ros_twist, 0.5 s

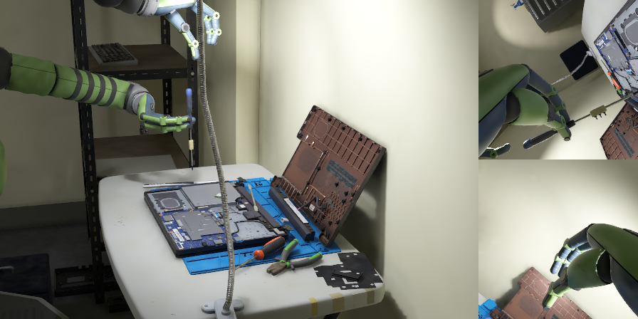R 654 -260 384, 54 6 -84, 80 27 54, 35, tips 15 15 147, 23 66 143, 6 66 144. L 623 -210 199, 78 -62 0, 62 78 1, 6, tips 15 -29 147, 23 -49 144, 6 -50 144. Camera 354 -1687 597, 25 92 -31, 97 -26 0

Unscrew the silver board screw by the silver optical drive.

right_twist: {linear: {x: -0.012, y: 0.048, z: -0.042}, angular: {x: 0.00, y: 0.12, z: 0.15}}
right_gripper: {position: 0.035}
right_thumb: {thumb_x: 0.000, thumb_y: 0.000, thumb_z: 0.000}
right_index: {index_x: 0.000, index_y: 0.000, index_z: 0.000}
right_middle: {middle_x: 0.000, middle_y: 0.000, middle_z: 0.000}
left_twist: {linear: {x: 0.000, y: 0.000, z: 0.000}, angular: {x: 0.00, y: 0.00, z: 0.00}}
left_gripper: {position: 0.000}
left_thumb: {thumb_x: 0.000, thumb_y: 0.000, thumb_z: 0.000}
left_index: {index_x: 0.000, index_y: 0.000, index_z: 0.000}
left_middle: {middle_x: 0.000, middle_y: 0.000, middle_z: 0.000}
